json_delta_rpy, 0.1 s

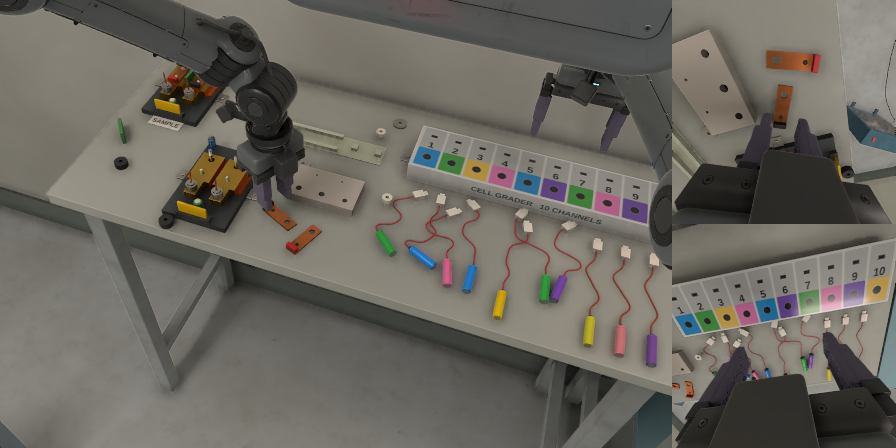R 367 -155 185, 0 0 -100, 0 -100 0, 94. L 193 271 56, 0 0 -100, -88 47 0, 31. Base. Camera -435 -39 819, 61 20 -77, 33 -94 2

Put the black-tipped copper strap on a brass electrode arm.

{"left": {"position": {"x": 0.1, "y": -1.0, "z": -0.4}, "rotation": {"roll": 0.0, "pitch": 0.0, "yaw": 0.2}}}
